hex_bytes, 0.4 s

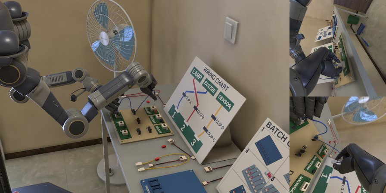R 45 696 1268, 56 81 17, -29 0 96, 3, tips 15 33 125, 16 58 126, 6 44 65, -10 42 58, -22 41 53. L -121 778 1265, 65 75 11, -36 18 91, 6, tips 14 -33 124, 16 -62 126, 7 -45 63, -10 -43 56, -22 -42 51. Base. Camera 814, 0 48 88, 100 -1 0

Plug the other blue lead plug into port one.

800800800800800800FFF8008008008008008008008008008008008008008008007BA7DE7417C186686BD348008548007F57B77F17F481D86880282286780A81F84F800800800
